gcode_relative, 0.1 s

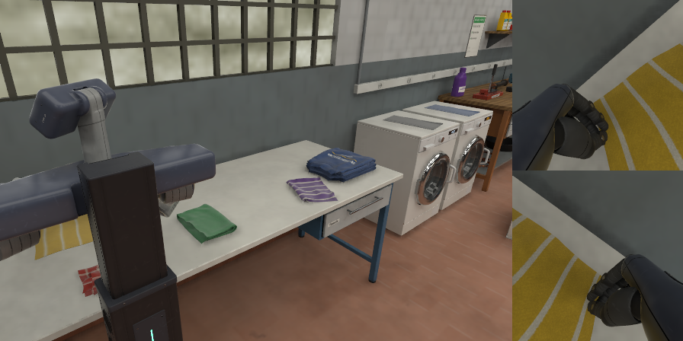R 693 -119 844, 3 0 -100, 100 -8 3, 0, tips 15 41 124, 21 54 126, 4 52 125, -12 53 122, -28 55 109. L 716 123 843, 2 0 -100, -100 8 -2, 0, tips 15 -41 123, 22 -53 125, 4 -53 125, -12 -53 122, -27 -55 109. Base. Camera -818 187 1611, 72 -57 -40, -62 -79 0

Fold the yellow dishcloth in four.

T1 G91 G1 X7.1 Y-1.0 Z-2.3 A0.0 B0.0 C0.0 S7.9
T1 M100 (thumb) 0.0 6.4 -0.3
T1 M100 (index) -0.1 -5.7 -0.7
T1 M100 (middle) -0.5 -3.7 -0.1
T1 M100 (ring) 0.0 -7.3 0.0
T1 M100 (little) 0.0 -4.8 0.0
T2 G91 G1 X5.6 Y0.0 Z-2.4 A0.0 B0.0 C0.0 S11.1
T2 M100 (thumb) 0.0 -4.1 -0.3
T2 M100 (index) -1.0 0.8 -0.3
T2 M100 (middle) 0.0 4.3 -0.1
T2 M100 (ring) 0.0 -0.7 0.9
T2 M100 (little) 0.0 3.3 0.0
